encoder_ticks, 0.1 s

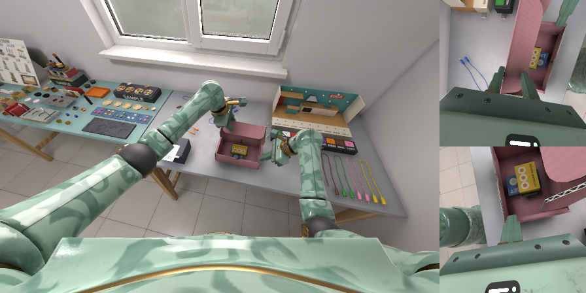R joints 17 4 7 90 77 -120 -36, 455 -192 79, 15 54 -83, 97 -25 1, 0. L joints 55 -2 -46 64 69 -92 -37, 566 -53 184, 23 -39 -89, -91 22 -34, 35. Torso joints 426. Base. Head 0 54. Camera 109 1 653, 58 0 -81, 0 -100 0
2239,2092,2132,3074,2929,678,1641,0,2672,2026,1525,2775,2837,1000,1627,35,426,0,0,2048,2049,2667

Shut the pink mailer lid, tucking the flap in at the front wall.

2239,2090,2130,3060,2913,690,1629,0,2567,2099,1495,2951,2727,1084,1639,34,425,0,0,2048,2050,2667
